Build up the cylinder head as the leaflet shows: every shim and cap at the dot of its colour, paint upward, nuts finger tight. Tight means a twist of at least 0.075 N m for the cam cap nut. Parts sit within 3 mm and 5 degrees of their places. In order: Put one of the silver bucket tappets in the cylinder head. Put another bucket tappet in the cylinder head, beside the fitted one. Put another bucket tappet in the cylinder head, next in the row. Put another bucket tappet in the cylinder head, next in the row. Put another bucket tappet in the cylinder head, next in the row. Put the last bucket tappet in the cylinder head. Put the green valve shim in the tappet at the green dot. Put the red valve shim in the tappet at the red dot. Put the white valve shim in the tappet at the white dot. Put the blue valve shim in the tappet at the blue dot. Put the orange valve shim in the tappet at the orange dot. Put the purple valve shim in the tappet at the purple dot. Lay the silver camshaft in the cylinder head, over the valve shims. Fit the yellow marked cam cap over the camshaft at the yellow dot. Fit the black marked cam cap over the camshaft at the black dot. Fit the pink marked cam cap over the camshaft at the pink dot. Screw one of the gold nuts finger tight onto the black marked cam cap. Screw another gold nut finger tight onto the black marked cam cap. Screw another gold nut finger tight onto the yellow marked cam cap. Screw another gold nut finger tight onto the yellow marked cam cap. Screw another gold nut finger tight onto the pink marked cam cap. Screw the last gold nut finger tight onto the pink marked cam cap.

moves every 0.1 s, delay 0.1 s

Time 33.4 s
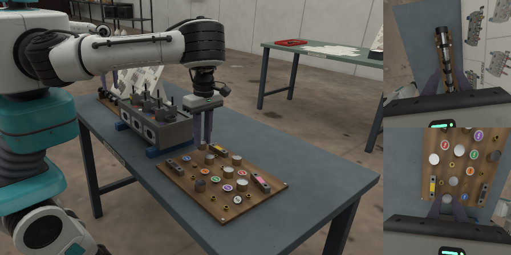C526 R511615460500600500419500441030e505524388 L405609582500600500580500560045e333534562

R483453517e497477512
R480454520e497479517
R479455522e496479518
R477457524e495478522
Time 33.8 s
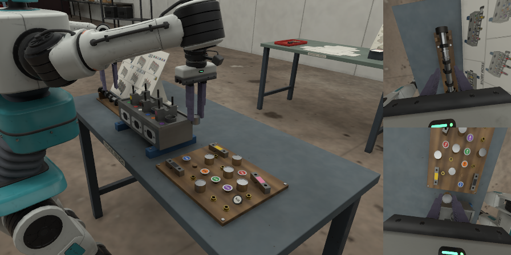C526 R503591468500600500419500441030e504512394 L405610583500600500580500560045e333534562

R475461526e494479526
R471469530e492480531
R467477535
R464486537
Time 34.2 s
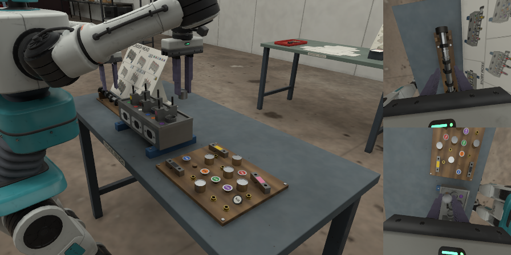C526 R493577478500600500419500441030e501505404 L405609582500600500580500560045e333534562

R463493538
R462498539
R462500540e482494543
R462500540e478494542
